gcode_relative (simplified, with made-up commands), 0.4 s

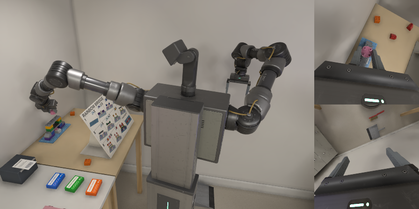R 563 -205 277, 0 0 -100, 0 100 0, 110. L 89 879 153, 54 25 -81, 41 -91 -1, 30. Base. Camera -829 -187 833, 84 32 -45, 36 -93 1

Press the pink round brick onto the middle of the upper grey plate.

T2 G91 G1 X-17.2 Y-7.1 Z-18.4 A-0.3 B-0.2 C-8.7 S0.1
